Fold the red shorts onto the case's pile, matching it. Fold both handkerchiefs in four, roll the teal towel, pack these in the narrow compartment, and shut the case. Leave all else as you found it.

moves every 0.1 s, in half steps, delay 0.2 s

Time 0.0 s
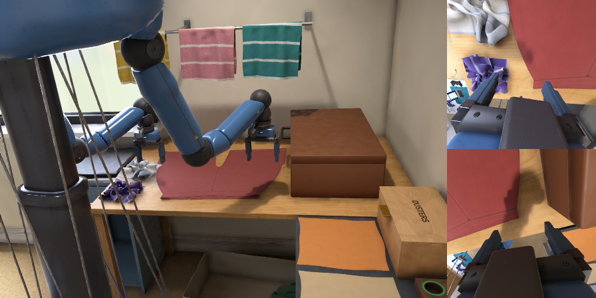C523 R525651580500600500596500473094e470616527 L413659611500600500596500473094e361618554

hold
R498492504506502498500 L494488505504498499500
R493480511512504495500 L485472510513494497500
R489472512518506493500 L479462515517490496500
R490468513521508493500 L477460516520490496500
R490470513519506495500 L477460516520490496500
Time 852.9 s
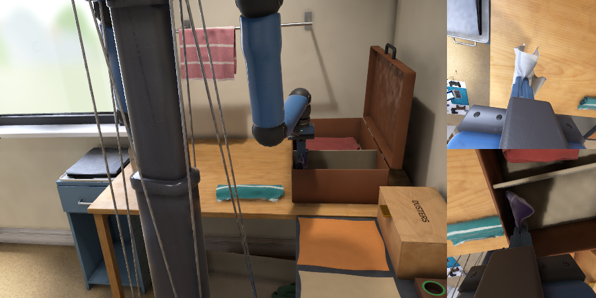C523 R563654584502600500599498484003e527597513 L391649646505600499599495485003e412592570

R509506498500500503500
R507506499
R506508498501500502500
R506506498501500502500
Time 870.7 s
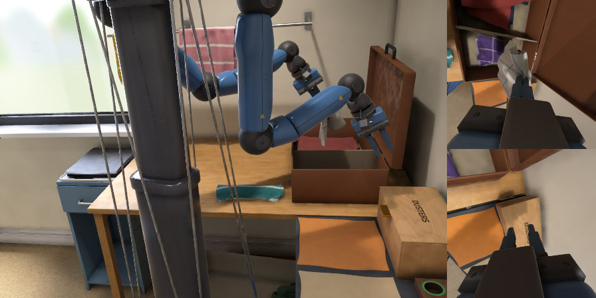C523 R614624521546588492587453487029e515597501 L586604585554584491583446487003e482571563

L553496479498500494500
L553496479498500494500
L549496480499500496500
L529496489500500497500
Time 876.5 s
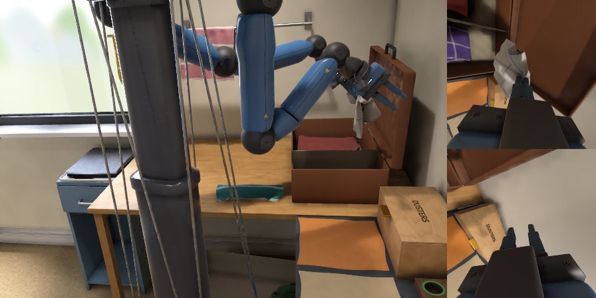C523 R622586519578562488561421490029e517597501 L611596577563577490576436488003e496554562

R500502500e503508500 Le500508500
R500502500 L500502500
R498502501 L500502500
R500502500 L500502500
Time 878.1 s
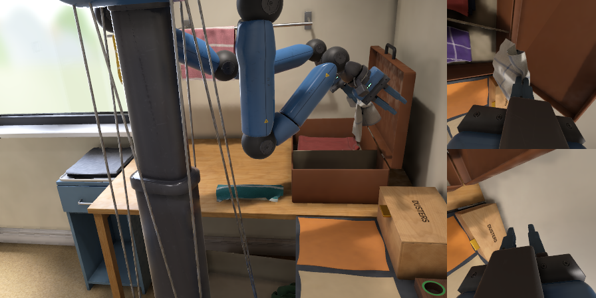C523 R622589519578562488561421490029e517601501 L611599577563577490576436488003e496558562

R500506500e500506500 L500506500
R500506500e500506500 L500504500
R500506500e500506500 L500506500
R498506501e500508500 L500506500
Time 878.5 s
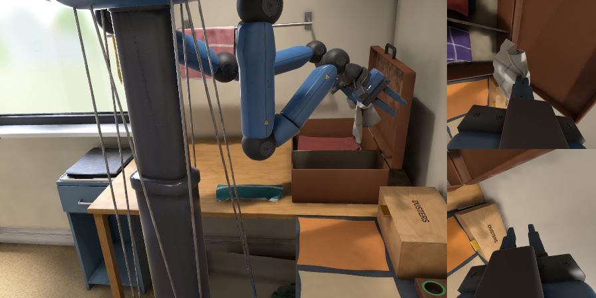C523 R622590519578562488561421490029e517602501 L611600577563577490576436488003e496559562

R497506500e500508500 L500506500
R499506498e500508500 L500506500
R500506500e500506500 L499506498
R500506500e500506500 L499506498
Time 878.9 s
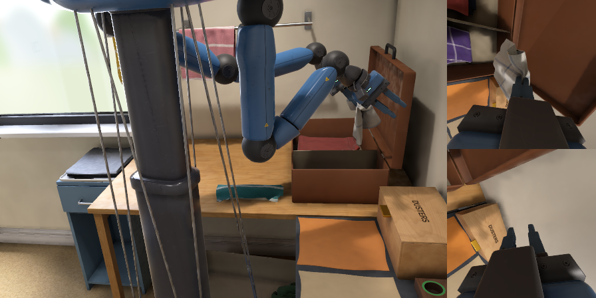C523 R622592519578562488561421490029e517604501 L611602577563577490576436488003e496560562

R500506500e500508500 L500506500
R500508500e500508500 L498508501
R500508500e500508500 L498508501
R500508500e500508500 L500508500
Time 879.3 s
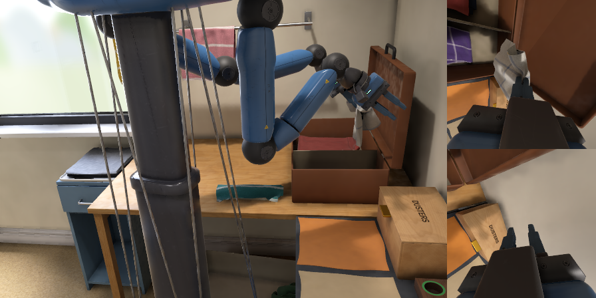C523 R622594519578562488561421490029e517606501 L611604577563577490576436487003e496562562

R499506498e500508500 L500506500
R499506498e500508500 L500506500
R500508500e500510500 L499508498
R500508500e500510500 L499508498
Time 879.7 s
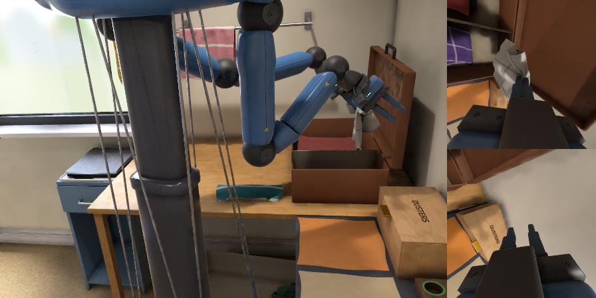C523 R622595519578562488561421490029e517607501 L611605577563577490576436488003e496564562

R500508500e500510500 L500508500
R500508500e500508500 L500508500
R500508500e500510500 L500508500
R498508501e500510500 L500508500
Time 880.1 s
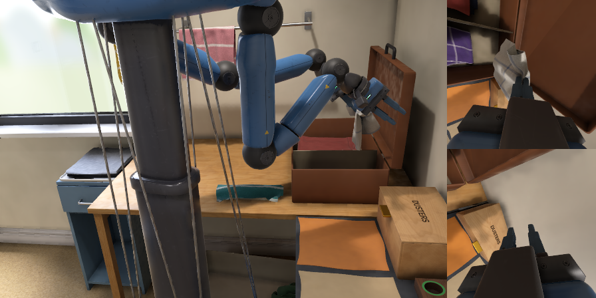C523 R622597519578562488561421490029e517609501 L611607577563577490576436487003e496566562

R497510500e499510498 L500508500
R499510498e499510498 L500508500
R500508500e500510500 L500510500
R500508500e500510500 L500510500
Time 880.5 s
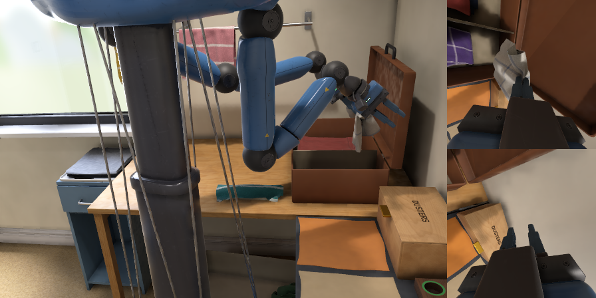C523 R622600519578562488561421490029e517612501 L611609577563577490576436488003e496568562

R500510500e500510500 L500508500
R500510500e500510500 L499508498
R500508500e500510500 L499510498
R500508500e500510500 L500510500
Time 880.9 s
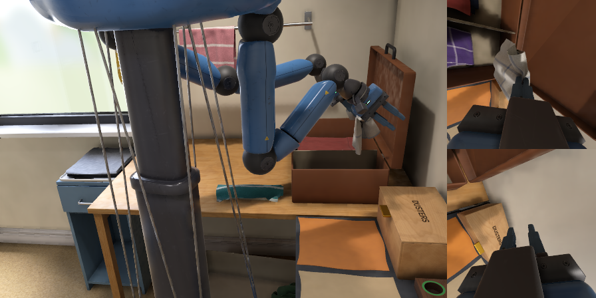C523 R622602519578562488561421490029e517614501 L611612577563577490576436488003e496570562

R499510498e500510500 L500510500
R499510498e500512500 L500510500
R500510500e500512500 L500510500
R500510500e500510500 L500508500
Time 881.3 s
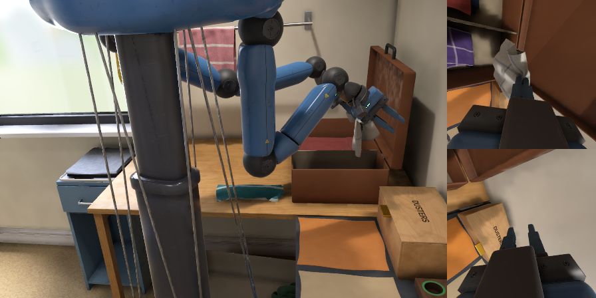C523 R622604519578562488561421490029e517616501 L611614577563577490576436488003e496573562

R500510500e500510500 L500508500
R500510500e500510500 L499510498
R500510500e500510500 L499510498
R498510501e500512500 L500510500
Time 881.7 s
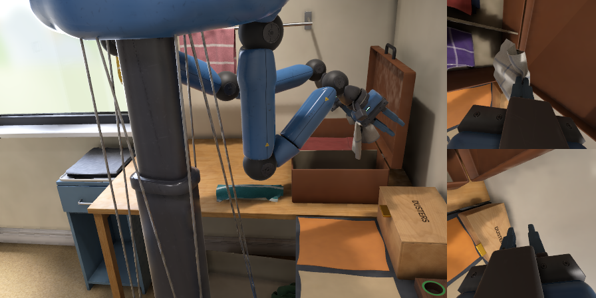C523 R622606519578562488561421490029e517618501 L611616577563577490576436488003e496575562

R497510500e500512500 L498510501
R499510498e500510500 L498510501
R500510500e500510500 L500510500
R500510500e500510500 L500510500
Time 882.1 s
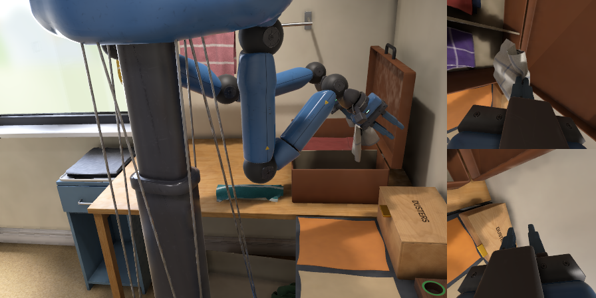C523 R622609519578562488561421490029e517621501 L610619577563577490576436488003e496578562

R500510500e500512500 L500510500
R500510500e500512500 L500510500
R500510500e500512500 L500510500
R500510500e500510500 L499510498
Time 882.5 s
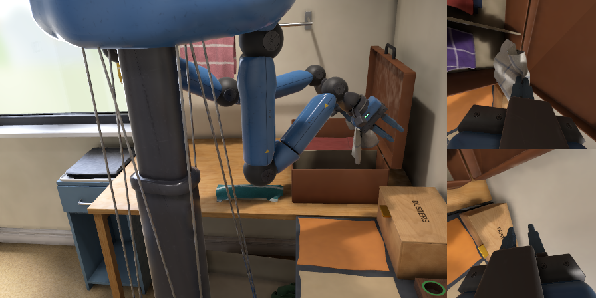C523 R622611519578562488561421490029e517623501 L611621577563577490576436488003e496580562

R500510500e500512500 L499510498
R499510498e500512500 L500510500
R499510498e500512500 L500510500
R500510500e499510498 L500510500
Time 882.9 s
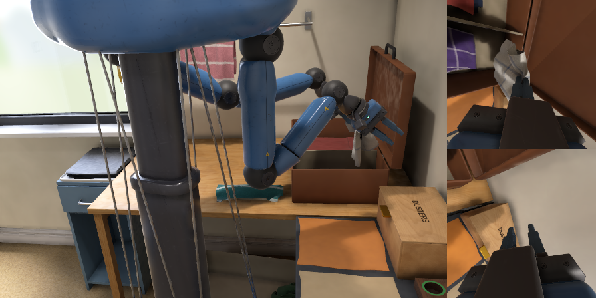C523 R622614519578562488561421490029e517626501 L611624577563577490576436488003e496582562

R500512500e500510500 L500512500e500512500
R500512500e500512500 L500512500e500512500
R500510500e500512500 L500510500e500512500
R500510500e500510500 L500508500e500512500
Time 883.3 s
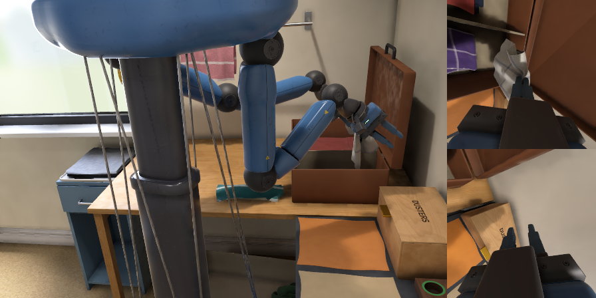C523 R622616519578562488561421490029e517628501 L611627577563577490576436488003e496585562

R498510501e499510498 L499510498e500512500
R497510500e500510500 L499510498e500512500
R499510498e500512500 L500510500e500512500
R500510500e500512500 L500510500e500512500
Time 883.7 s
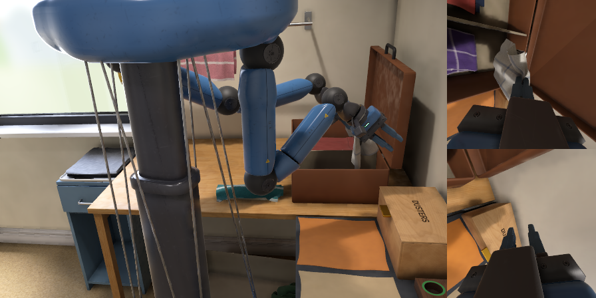C523 R622618520578562488561421490029e517631501 L611628577563577490576436488003e496587562

R500510500e500510500 L500510500e498512501
R500510500e500510500 L500510500e498512501
R500510500e500510500 L500510500e500512500
R500510500e500510500 L500510500e500512500
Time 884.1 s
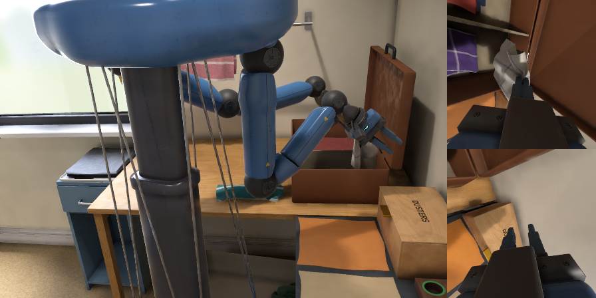C523 R622621519578562488561421490029e517633501 L611631577563577490576436488003e496590562

R500510500e500510500 L500510500e500512500
R500510500e500510500 L500510500e498512501
R500508500e500510500 L500508500e498512501
R500508500e500510500 L500508500e498512501
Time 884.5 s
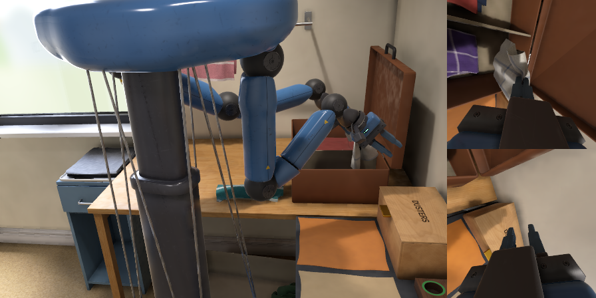C523 R622623519578562488561421490029e517636501 L611633577563577490576436488003e496592562

R499510498e499510498 L500510500e500512500
R499510498e499510498 L499510498e500512500
R500508500e499508498 L499508498e498510501
R500508500e500508500 L500508500e500510500
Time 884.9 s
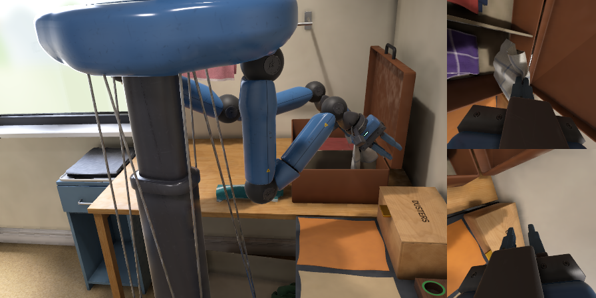C523 R622626519578562488561421490029e517638501 L611636577563577490576436488003e496594562

R500510500e500510500 L500510500e500510500
R498510501e500510500 L498510501e498512501
R498508501e500510500 L500508500e498510501
R500508500e500510500 L500508500e500510500
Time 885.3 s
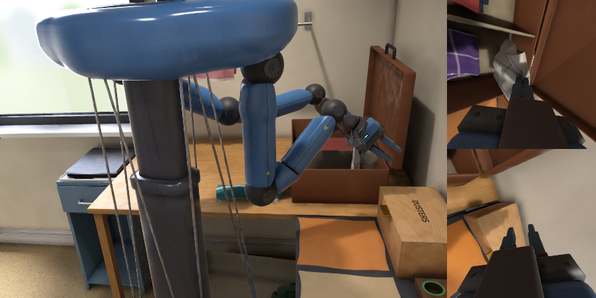C523 R622628519578562488561421490029e517640501 L611638577563577490576436488003e496596562

R500508500e500508500 L500508500e500510500
R499508498e499508498 L500508500e500510500
R499508498e499508498 L500508500e500510500
R500508500e500508500 L500508500e500510500
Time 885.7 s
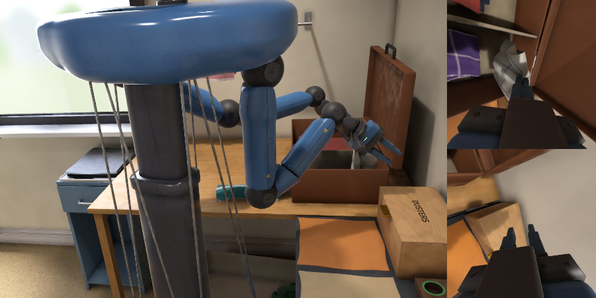C523 R622630520578562488561421490029e517642501 L611640577563577490576436488003e496598562

R500508500e500508500 L499508498e500510500
R500508500e500508500 L499508498e500510500
R500508500e500508500 L500508500e500510500
R500508500e500508500 L500508500e500510500
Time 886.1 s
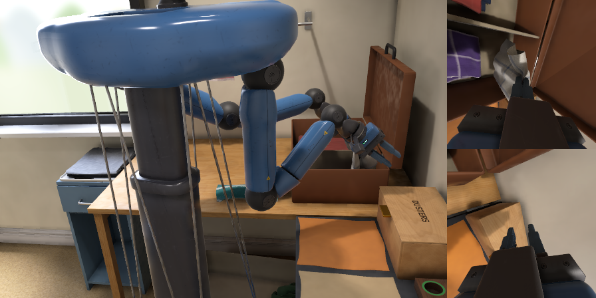C523 R622632519578562488561421490029e517644501 L611642577563577490576436488003e496600562

R500508500e500508500 L500506500e500508500
R500506500e500508500 L500506500e500508500
R499506498e500508500 L500506500e500508500
R499506498e499508498 L500506500e498508501
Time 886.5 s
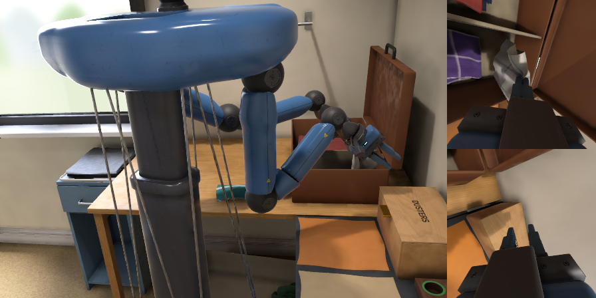C523 R622633519578562488561421490029e517646501 L611643577563577490576436488003e496602562

R500508500e499506498 L500506500e498508501
R500506500e500506500 L500506500e498508501
R498506501e500506500 L500508500e500508500
R498506501e500506500 L500506500e500508500
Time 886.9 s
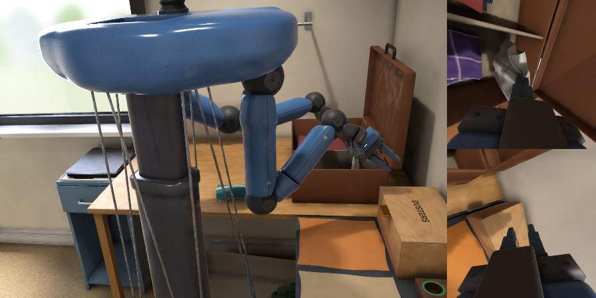C523 R622635519578562488561421490029e517647501 L611645577564577490576436488003e496604562

R500506500e500506500 L500504500e500508500
R500506500e500506500 L499504498e498508501
R500506500e500506500 L499506498e498508501
R500504500e500506500 L500506500e500508500
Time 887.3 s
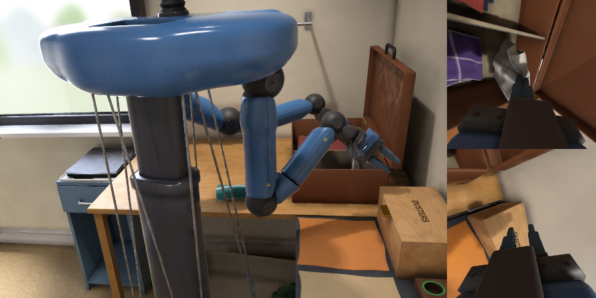C523 R622636519578562488561421490029e517649501 L611646577563577490576436488003e496605562

R499504498e500506500 L500506500e500506500
R499504498e499504498 L500504500e500506500
R500506500e499504498 L500504500e498506501
R500504500e500504500 L500504500e498506501
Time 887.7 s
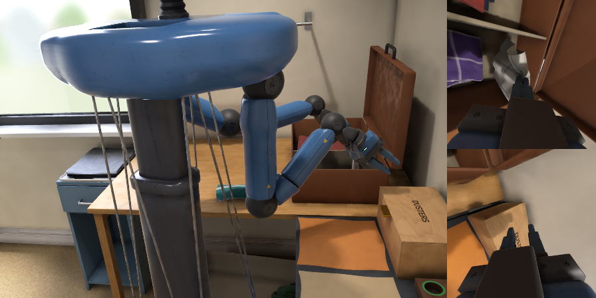C523 R622638519578562488561421490029e517650501 L611648577563577490576436488003e496606562

R500504500e500504500 L500504500e498506501
R500504500e500504500 L500504500e500506500
R500504500e500504500 L500504500e500506500
R500504500e500504500 L500504500e498506501
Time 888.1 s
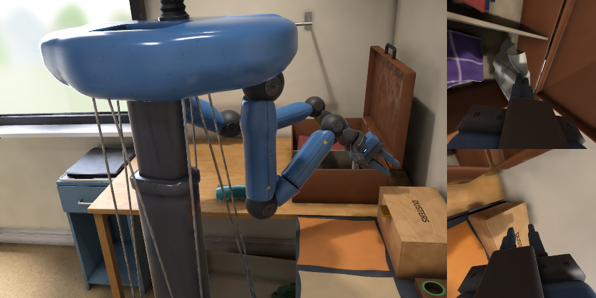C523 R622639519578562488561421490029e517651501 L611649577564577490576436488003e496607562

Re500504500
R500502500 L500502500
R499502498 L499502498
R499504498 L497502500
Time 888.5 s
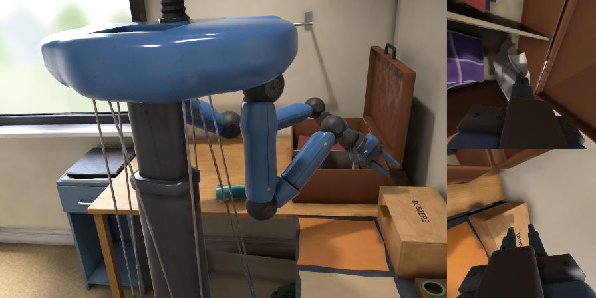C523 R622640519578562488561421490029e517652501 L611650577563577490576436488003e496608562

L498504501
R498502501e503506500 Le500506500
R498502501e503508500 L500502500
R500502500e503506500
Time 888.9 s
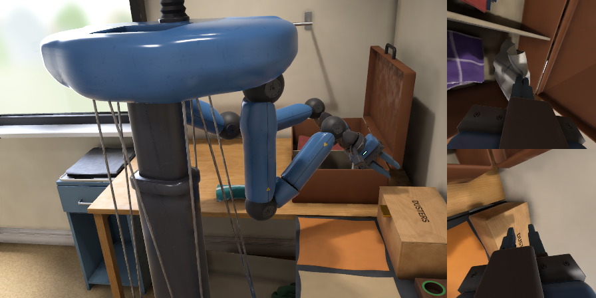C523 R622640519578562488561421490029e517652501 L610650577563577490576436488003e496609562

hold
L500500500
R500500500
R500502500 L500502500
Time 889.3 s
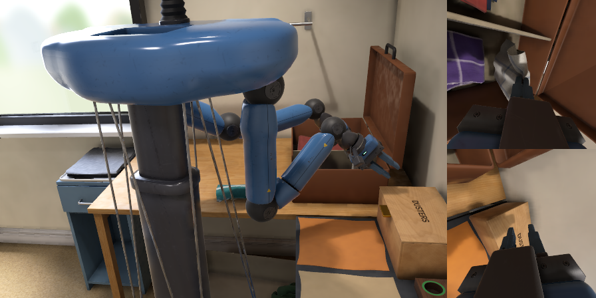C523 R622641519578562488561421490029e517653501 L611651577563577490576436487003e496609562

hold
hold
hold
L499500498
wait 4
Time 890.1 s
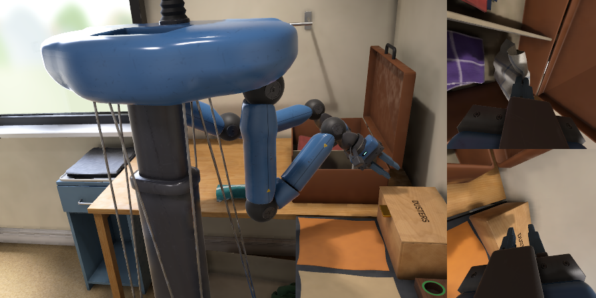C523 R622641519578562488561421490029e517653501 L611651577563577490576436488003e496609562

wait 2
L507506499499500496500
L514514498498500491500
L517518499497498490500
L516516497497498490500
L507514499
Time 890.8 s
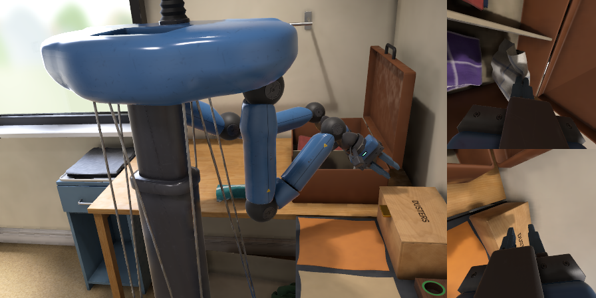C523 R622641519578562488561421490029e517653501 L613654577567573489573432489003e497609562

L497514500
L493512501
L493512501
L487508503
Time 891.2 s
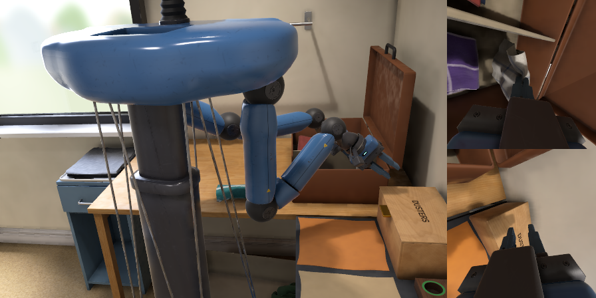C523 R622641519578562488561421490029e517653501 L613657577569572489571430490003e496610562

L478504505500500503500
L474502503501500504500
L474502503
L474502503500500503500
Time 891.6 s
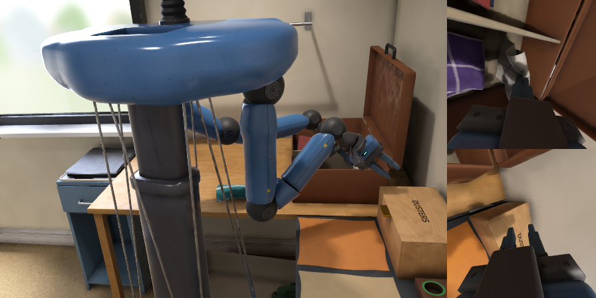C523 R622641519578562488561421490029e517653501 L609659577567573490572432489003e493614562

L475502505500500503500
L475502505501500504500
L475500505
L484500503
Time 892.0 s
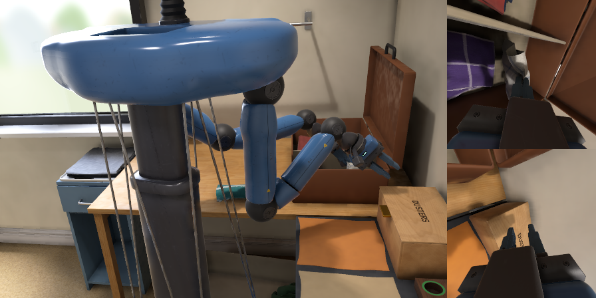C523 R622641519578562488561421490029e517653501 L604659578566575490574433489003e489620562

hold
hold
hold
hold
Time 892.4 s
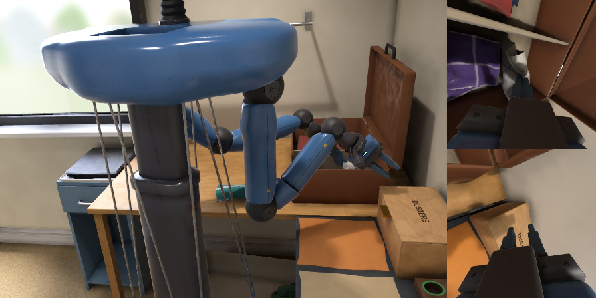C523 R622641519578562488561421490029e517653501 L602659579565575490574434489003e487621562

hold
L502500499
hold
hold
hold
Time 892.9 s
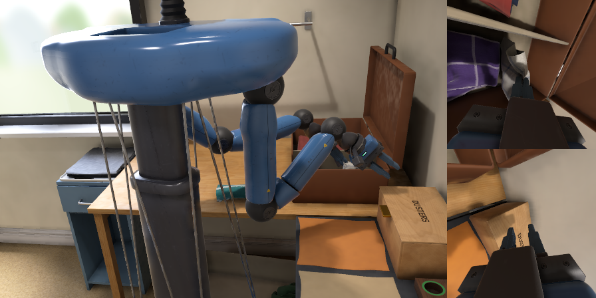C523 R622641519578562488561421490029e517653501 L602659579565575490574434489003e487621562

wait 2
L490506500501500504500
L481512503502500509500
L477514504502500512500
L475514505502502512500
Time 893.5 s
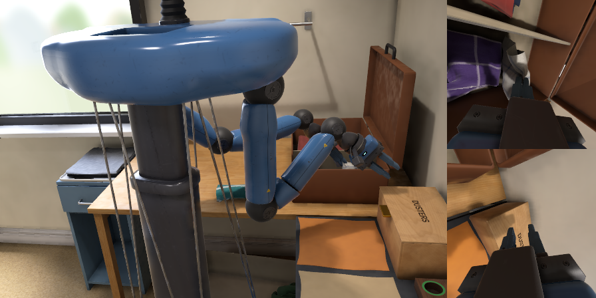C523 R622641519578562488561421490029e517653501 L600661579563577490576436488003e487622561

L477514504502502512500
L477514504502500512500
L478516502503500513500
L480518504503500513500
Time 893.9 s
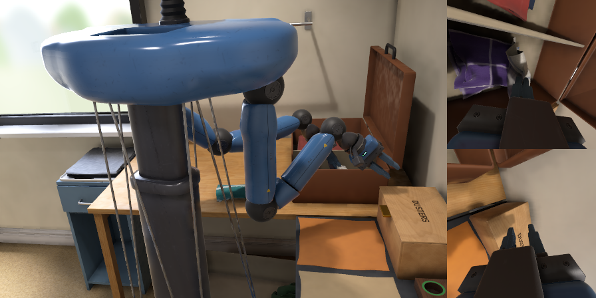C523 R622641519578562488561421490029e517653501 L595664580556583491582444487003e486622562

L480518504503500513500
L480518504502500514500
L481518503502500514500
L481516503503500513500
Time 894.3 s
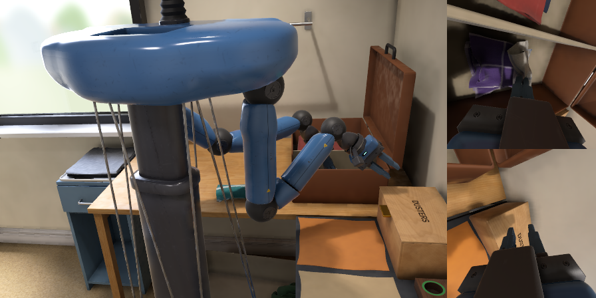C523 R622641519578562488561421490029e517653501 L590668580546589492588454486003e487622562

L487510500
hold
hold
hold
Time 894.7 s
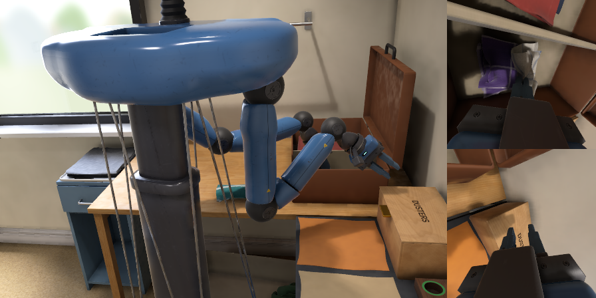C523 R622641519578562488561421490029e517653501 L588670581542591494590458485003e487622561

L498500501
L496502501500500503500
L491504502501500507500
L490504503502500509500
L487504503502500509500
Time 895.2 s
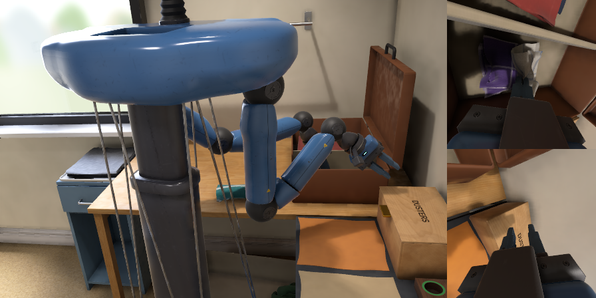C523 R622641519578562488561421490029e517653501 L587671581539592494591460485003e487621562

L487504503501500507500
L488504502499500508500
L488506502500498510500
L488506502502498509500
